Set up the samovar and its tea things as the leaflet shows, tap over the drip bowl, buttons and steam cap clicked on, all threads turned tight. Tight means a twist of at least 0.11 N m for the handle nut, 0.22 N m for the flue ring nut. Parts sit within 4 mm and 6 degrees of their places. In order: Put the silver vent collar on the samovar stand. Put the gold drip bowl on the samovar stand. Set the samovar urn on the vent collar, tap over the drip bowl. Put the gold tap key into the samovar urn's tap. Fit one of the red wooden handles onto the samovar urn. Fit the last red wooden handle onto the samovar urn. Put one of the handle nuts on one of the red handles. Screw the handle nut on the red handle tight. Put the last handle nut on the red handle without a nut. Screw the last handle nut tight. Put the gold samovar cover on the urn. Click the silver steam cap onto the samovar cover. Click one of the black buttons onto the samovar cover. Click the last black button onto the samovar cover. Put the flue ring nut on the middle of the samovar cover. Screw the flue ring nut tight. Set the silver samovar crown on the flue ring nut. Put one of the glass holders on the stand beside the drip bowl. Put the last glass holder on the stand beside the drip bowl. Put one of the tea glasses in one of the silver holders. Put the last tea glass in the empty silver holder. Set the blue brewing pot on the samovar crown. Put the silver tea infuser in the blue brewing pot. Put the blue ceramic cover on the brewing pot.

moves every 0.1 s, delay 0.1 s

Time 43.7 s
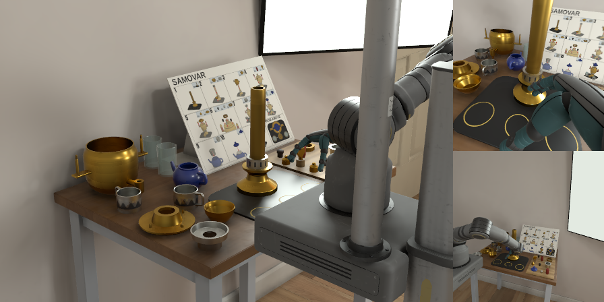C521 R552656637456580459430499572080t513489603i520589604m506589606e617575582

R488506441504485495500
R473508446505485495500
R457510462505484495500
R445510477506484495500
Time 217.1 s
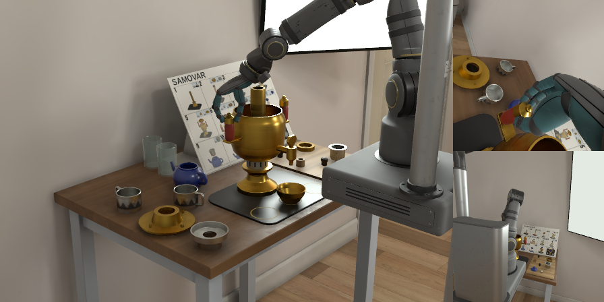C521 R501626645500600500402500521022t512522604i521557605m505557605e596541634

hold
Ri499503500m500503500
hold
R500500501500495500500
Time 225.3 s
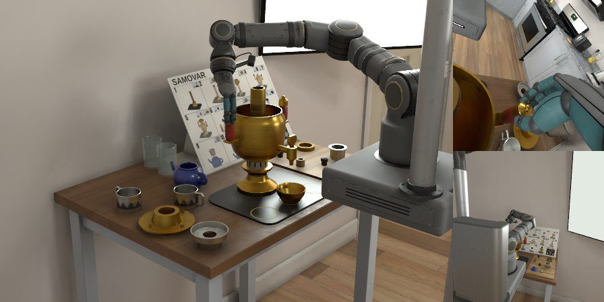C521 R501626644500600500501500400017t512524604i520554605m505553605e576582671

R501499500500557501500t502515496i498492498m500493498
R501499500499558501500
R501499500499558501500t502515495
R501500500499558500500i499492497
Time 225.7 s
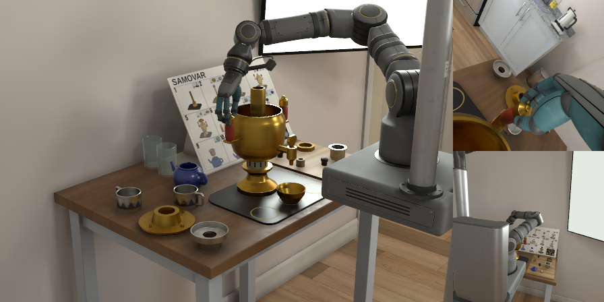C521 R501626645500600501438501421017t512524604i520554605m505553605e593572672

R501500500500558500500e512432437
R501500500500556500500
R501501500500555500500
R500500501500544501500
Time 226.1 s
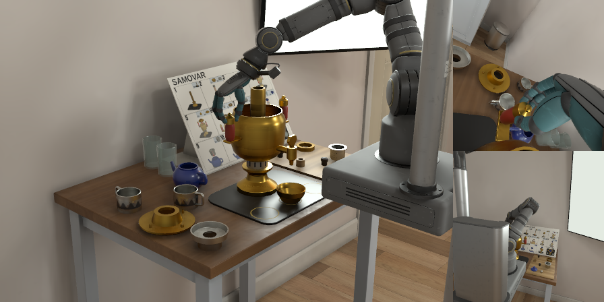C521 R502626644501600500400501491016t512524604i520554605m505553605e597544645

R500498501500525501500
R500498501500509501500
hold
hold
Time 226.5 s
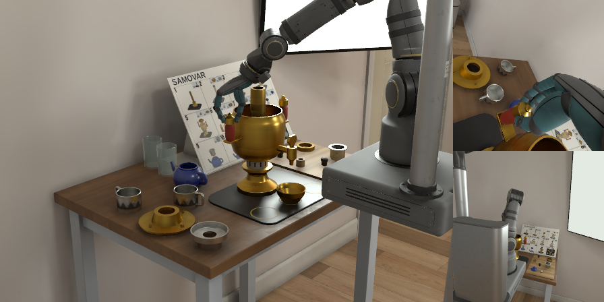C521 R502626645500600500402500521016t512524604i520554605m505553605e595541633

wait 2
Rt501508498i499496499m500497499
Rt499500500i500499500m500499500
Rt500499500i500501500m500501500
Rt500499500i500502500m500502500
Rt500499500i500503500m500503500
Rt500498500i500503500m500503500
Rt501493500i500506500m500508500
Rt501494500
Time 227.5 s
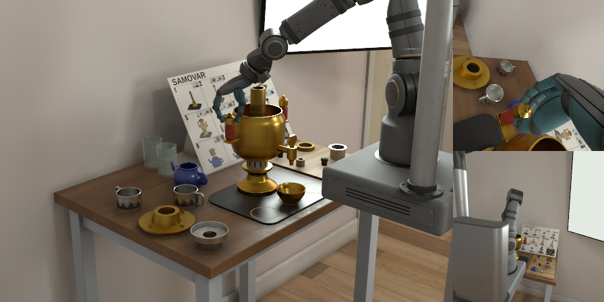C521 R501626644500600500402500521023t511521604i520557605m505556605e595540633

Rt501496500i500504500
Ri500502500
R500500501500497500500m501500500
R500500501500490500500
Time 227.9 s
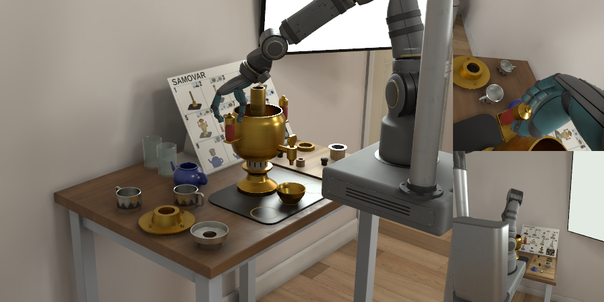C521 R501626644500600500402500521034t512516604i520562605m505563605e595540633

R500501501500478500500
R501500501500463500500
R500499501500452500500
R500498502499448501500
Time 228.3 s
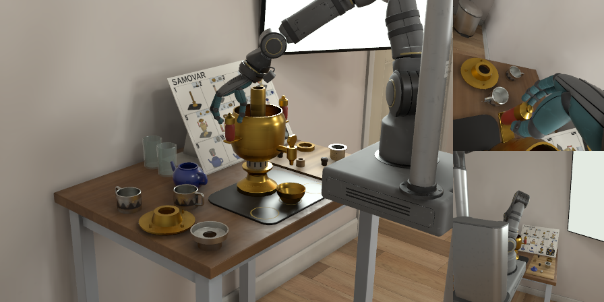C521 R502627644501600500401501489034t512516604i520562605m506562605e599549654

R499499502499447501500
R500500501499446500500
R500500500500446500500
R500501500500446500500
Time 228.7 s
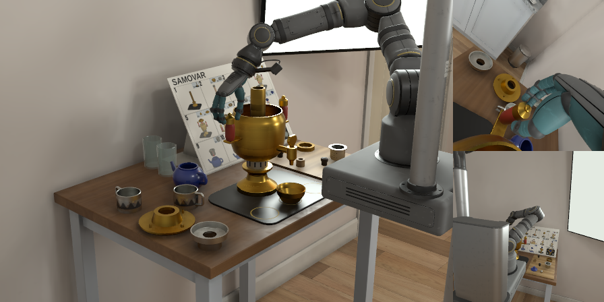C521 R501626645500600500424500435034t512516604i520562605m506562605e596567670

R500500500500446500500
R500500500500446500500
R500500500500456499500
R500500500501475499500
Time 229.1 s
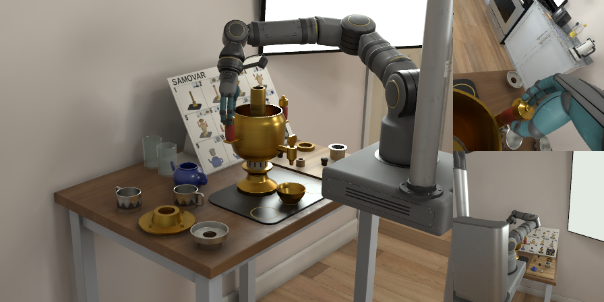C521 R501626645499600499483499402034t512516604i520562605m506562605e581581673

hold
hold
R500499500500500500500t500505500i500495500m500494500
Rt500511500i500489500m500488500
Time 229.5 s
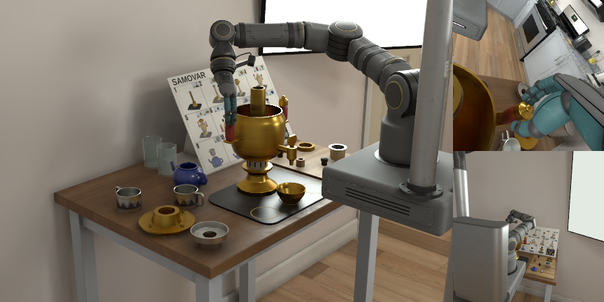C521 R502626645500600500505500400034t512516604i520562605m506562605e575583671

Rt500512500i500489500
Rt501504500i500498500m500498499
Rt501507498i499498499m499498498
R501500501t502513496i499495498m499495497
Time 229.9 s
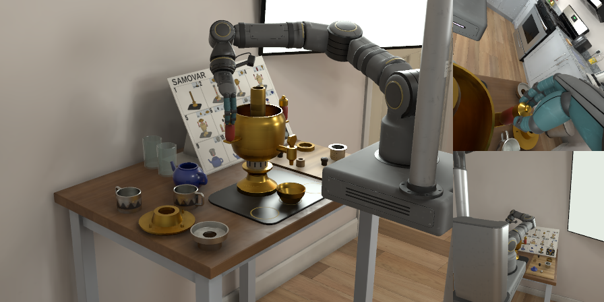C521 R501626644500600500505500400020t512523605i520555606m506554606e575583671

R501500500500511500500t501514495m499494497
R501499500500530500500t501515495i499491497m500492497
R501499500500547500500t501514496m500493498
R501498500500556501500
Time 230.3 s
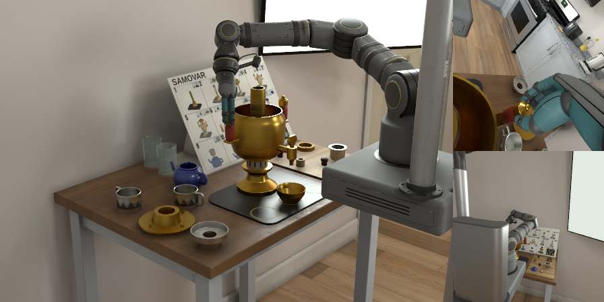C521 R501626645500600500482500402016t512525604i520555605m505553604e579582672

R501499500500558501500
R501499500500558501500
R501499500499557500500
R501499500499557500500
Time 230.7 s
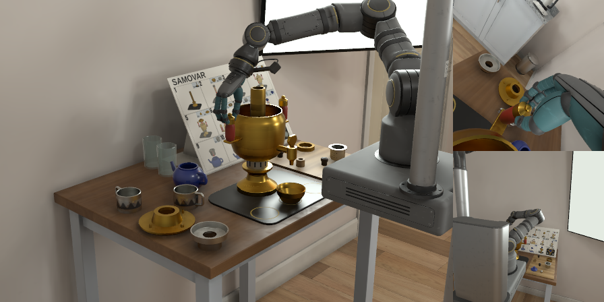C521 R501626644500600501421500438016t511524604i520554605m505552605e596568671

R500500500500557500500
R500501500501557500500
R500499500501547501500t504515495
R500498501500528501500
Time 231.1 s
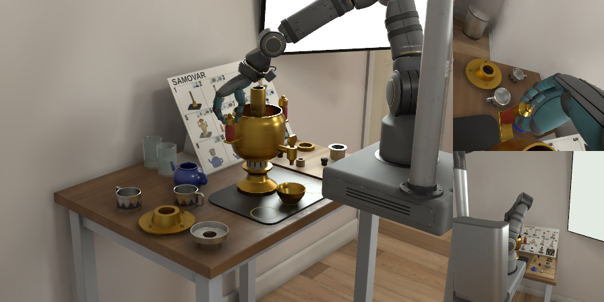C521 R502627644501600500401501512016t511524604i520554605m505552605e596542639

R500498501500511501500
hold
hold
hold
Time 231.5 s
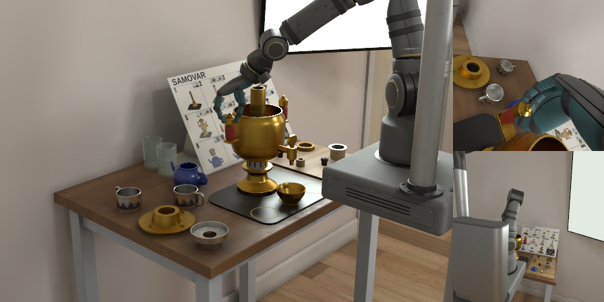C521 R502626644500600500402500521016t511524604i520554605m505553605e596541634

Rt502509498i499496499m500497499
Rt500501500i500499500m500499500
Rt500499500i500501500m500501500
Rt500499500i500502500m500502500
Rt500499500i500503500m500503500
R500499501t501498500i500503500m500503500
Rt501494500i500506500m500508500
Rt502493500
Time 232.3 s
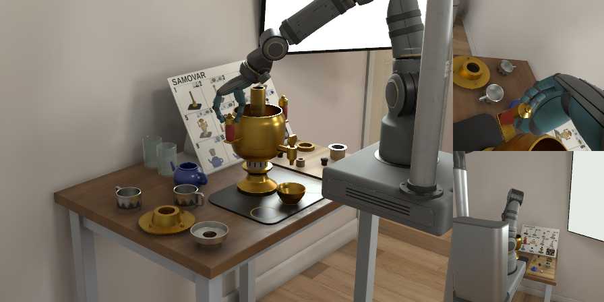C521 R501626644500600500402500521023t511521604i520557605m505556605e595541634

Rt501495500
Rt501498500
R501500500500497500500
R501501499500491500500
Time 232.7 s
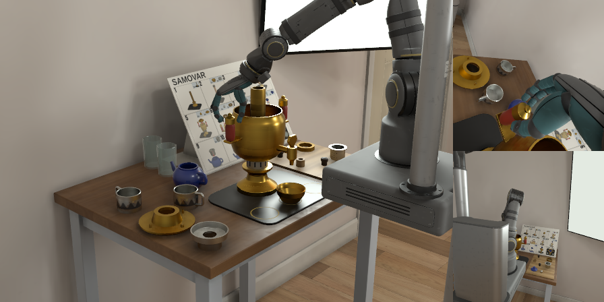C521 R501626644500600500402500520034t513516604i520562605m505562605e596541634

R501501498500479500500
R500500499500463500500e512528564
R500498501499451500500i500501500
R500498502499445500500
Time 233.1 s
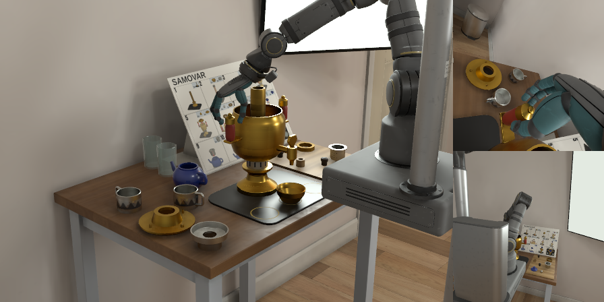C521 R502626643500600501402501481034t513516604i520562605m505562605e599549653

R500499502499444500500
R500500501500443500500
R499501500500443500500
R500501501500443500500
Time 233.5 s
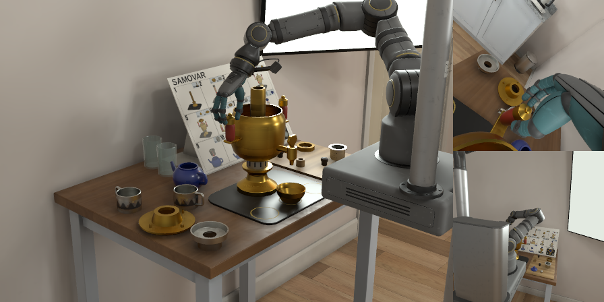C521 R502626644500600501439500421034t513516604i520563605m505563605e593572673

R500501500500444500500
R500500500500444499500
R500500499500453499500e455513483
R500500499500471499500
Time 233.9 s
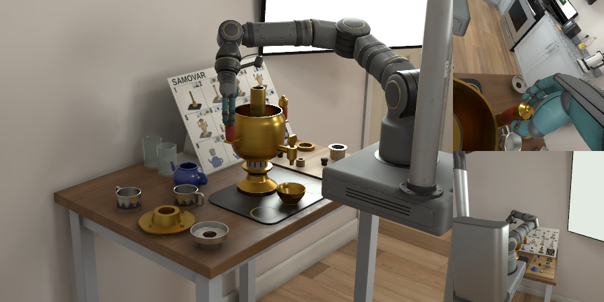C521 R502626644499600500503500400034t513516604i520563605m505563605e576583671

hold
hold
Rt500505500i500496500m500495500
Rt500510500i500490500m500490500
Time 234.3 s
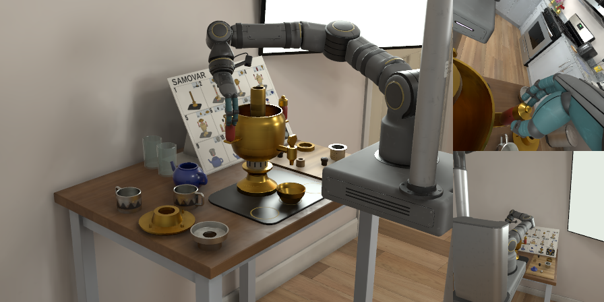C521 R502626644500600500513500401033t513516604i520562605m505562605e573583669

Rt500512500i500489500m500489500
Rt500502500i499500500m500499500
Rt500505499i499501500m500500499
Rt501511497i499499499m500497498
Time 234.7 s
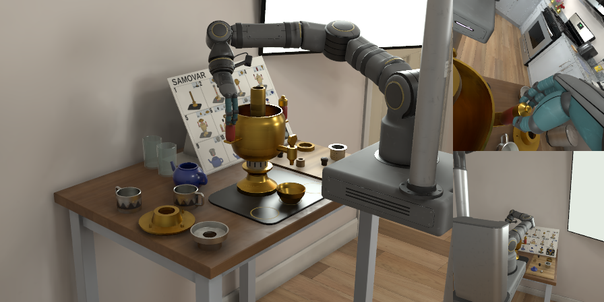C521 R502626644500600500513500401022t513522605i520557605m505556605e573583669

Rt501515495i499495498m500495497
hold
R500499500500510500500t501515496i499493499m500493498
R500499500500531500500
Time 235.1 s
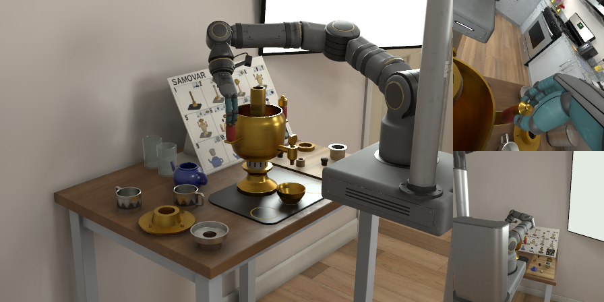C521 R502627644500600500510500401017t513525604i520556605m505554604e574583670

R501498500500550501500i499492499
R502498500500560501500i499492498
R501498499499563501500
R501499499499564500500
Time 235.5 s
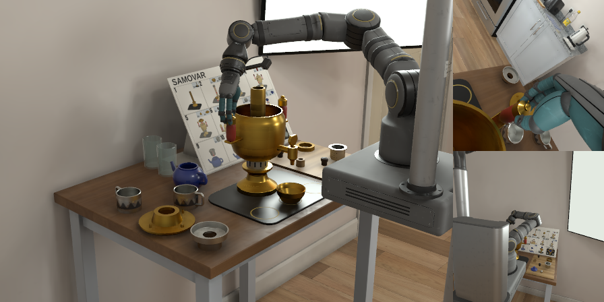C521 R502626644500600501445501417016t512525604i520555605m505552604e591573673

R500499499499563500500
R500499499499563501500
R500500499500560501500t504515495i499494498m500497499
R500500499500555500500
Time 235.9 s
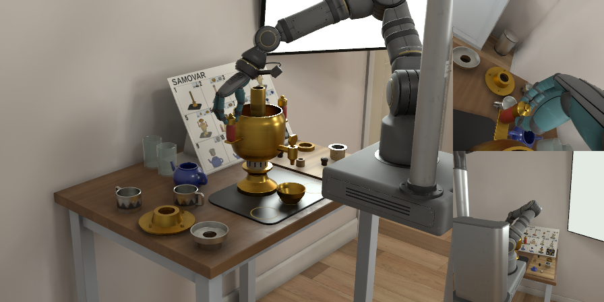C521 R502627644501600500402501481015t510525604i520554605m505552604e599549654

R500500499500549500500
R499498500500536501500t506515495
R499496500501520502500
hold
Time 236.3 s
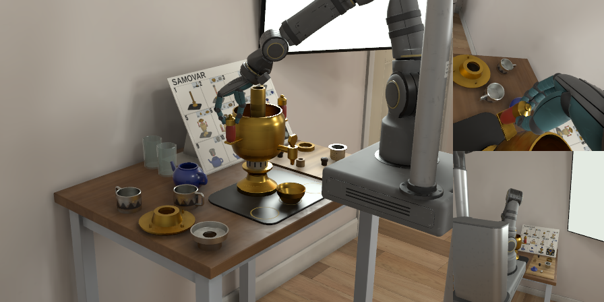C521 R502627644501600499404501527015t511525604i520555605m505552604e595540632

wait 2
Rt504510497i499495498
Rt501503500i500499500m500499500
Rt500499500i500501500m500501500
Rt500499500i500502500m500502500
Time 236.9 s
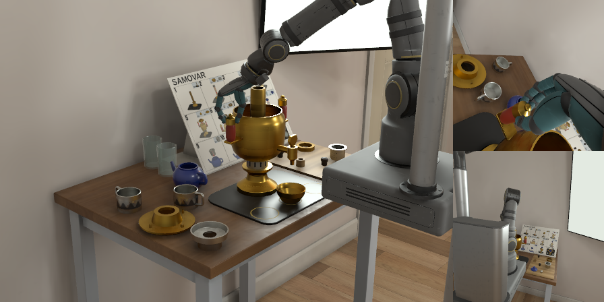C521 R502627644500600500405500530016t511525604i520555605m505552605e595540629

Rt501499500i500502500m500503500
Rt501499500i500503500m500503500
Rt501495500i500506500m500507500
Rt502493499m500507500
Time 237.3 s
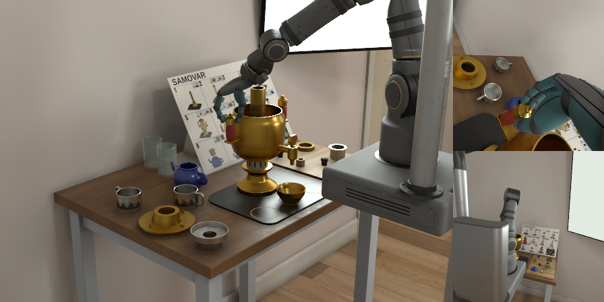C521 R502626644500600500405500530022t510522604i520557605m505555605e595540629

Rt503493499
Rt502497500
R500500501500499500500
R501500500500493500500t500501501e503502512
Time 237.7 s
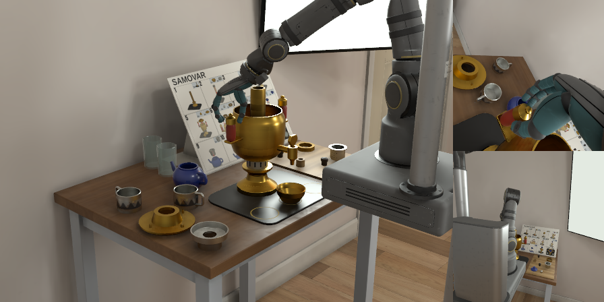C521 R502626644500600500404500530034t513515604i520562605m505562605e595540629

R502501499500484499500
R502500500499473499500
R501499500499464500500
R500498502499459501500
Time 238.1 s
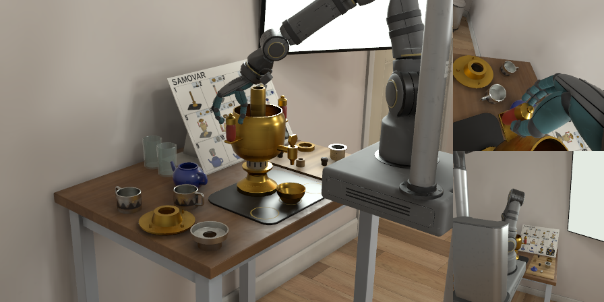C521 R502627643501600500400501507034t513516605i520562605m505562605e598544644

R500498502500461501500
R500499502500474501500
hold
hold
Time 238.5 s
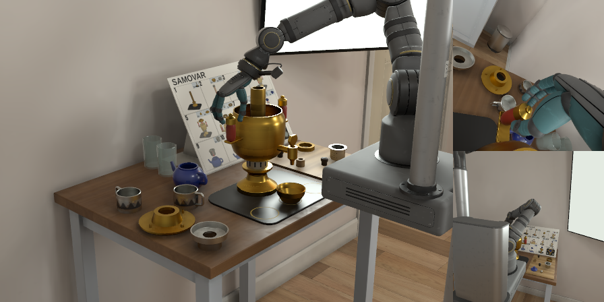C521 R502626644500600500406500465034t513516605i520562605m505562605e600556662

Rt500504500i500498501m500497501
Rt500510500i500492501m500492501
Rt500512500i500489500m500489500
Rt500505499i500497499m500498499
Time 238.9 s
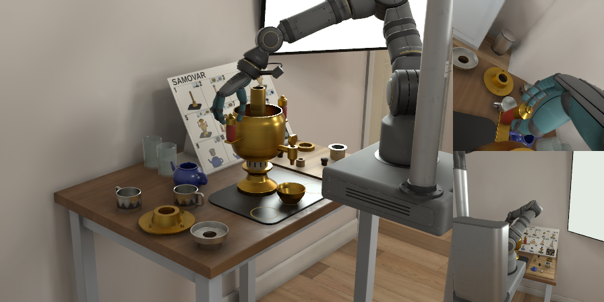C521 R502626644500600500406500465024t513521605i520558606m505558606e600556662

Rt501510497i499497498m500497498
Rt502517494i499495498m500494497
R500500500500504500500t502519493i499492498m499491497
R499499500500520500500t501516495i499494498m499492497
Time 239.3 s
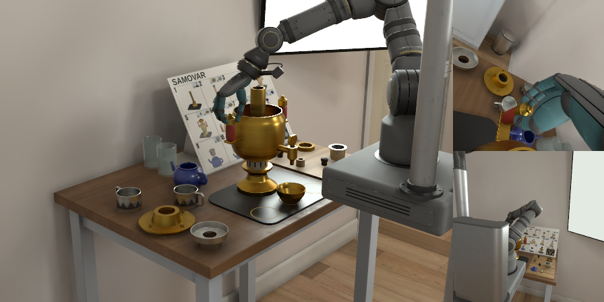C521 R502626644500600500406500466017t513525604i520554605m505556605e600555661

R499500499500537499500t501517494i499493498m499492497
R500501499500546499500t500510497i499496499m500494498
R501500500500546500500t501512496
R501498502500533501500t502514495i500495499m500492497
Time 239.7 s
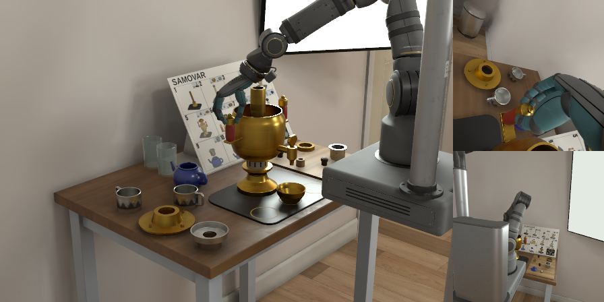C521 R502627643501600500401501515016t512526604i519553604m505556605e596541636

Rt503516494i499494498m500490496
Rt503515495
R501499501500501500500t504517495i499494498m500488496
hold
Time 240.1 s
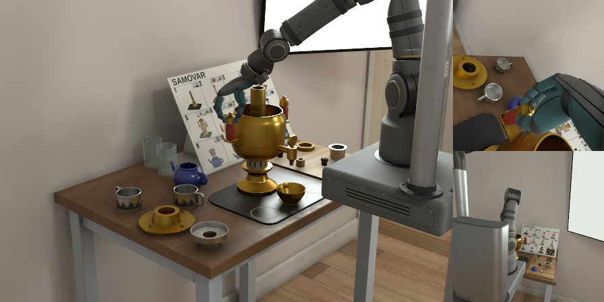C521 R502626643500600500404500529015t511526604i519552604m505556605e595540630

hold
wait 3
R501499502
hold
hold
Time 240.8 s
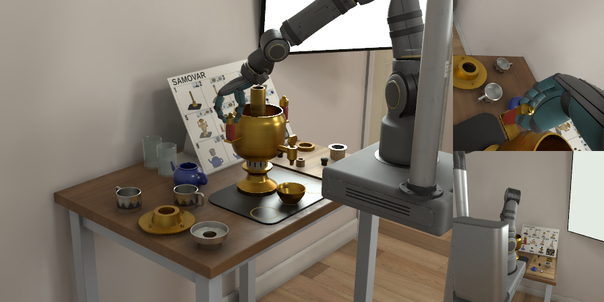C521 R502626643500600500404500530015t512527604i520553604m506556605e595540629

hold
R501500500500499500500
R502500500e502500504
R502500500500499500500
hold
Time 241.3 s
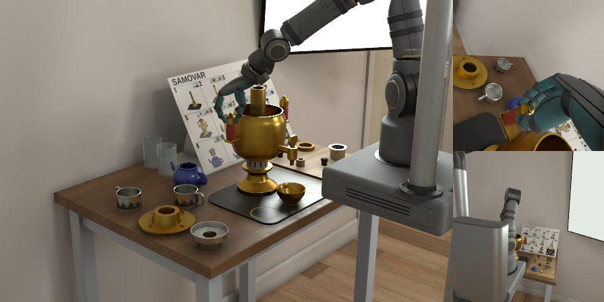C521 R502626643500600500404500528015t512527604i520553604m506556605e596540630

Rt505517494
hold
hold
Rt502509497i499497499m499494498
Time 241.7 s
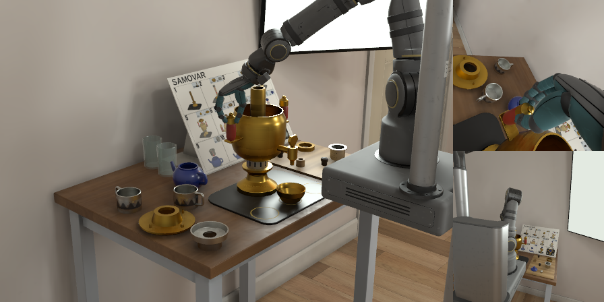C521 R503626643500600500404500528015t513527604i520553604m506556605e596540631

Rt499500500i500499500m500500501
Rt499499500i500501500m500501500
Rt499498500i500501500m500502500
Rt500498500i500502500m500502499
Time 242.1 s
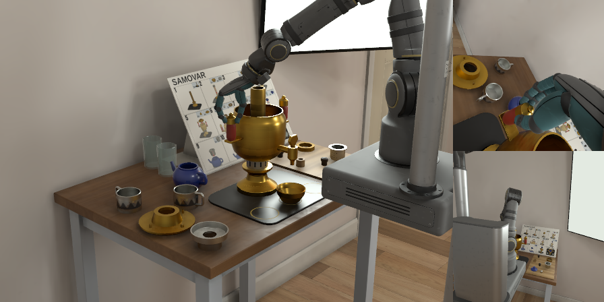C521 R503626643500600500404500528018t512525604i520554605m506558606e596540631

R500499501t500497500i500503500m500502500
Rt500492500i500508500m500506499
Ri500509500m500504500
Ri500506501m500502500
Ri500501500
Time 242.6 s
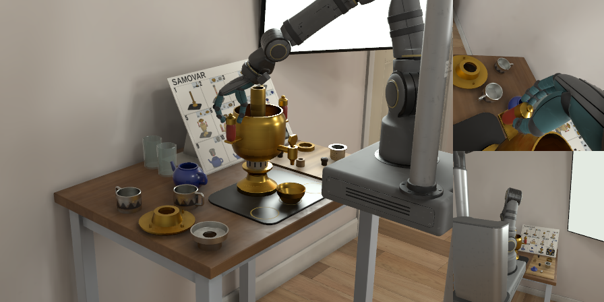C521 R503626643500600500404500528033t512518604i520563605m506563605e596540631

R500492501t501499500i500499500
R500479501
R501466501
R501460501e515496487
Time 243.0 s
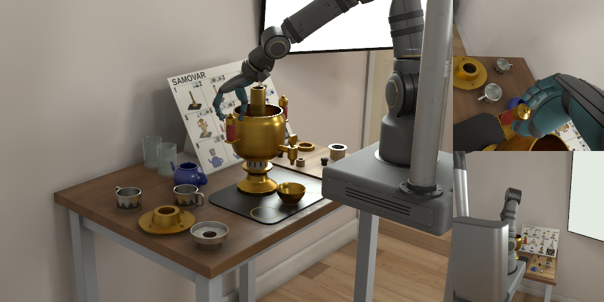C521 R503622643500600500404500528034t513516604i520563605m506563605e599539628

R501467500e512498496
R500480501
hold
hold
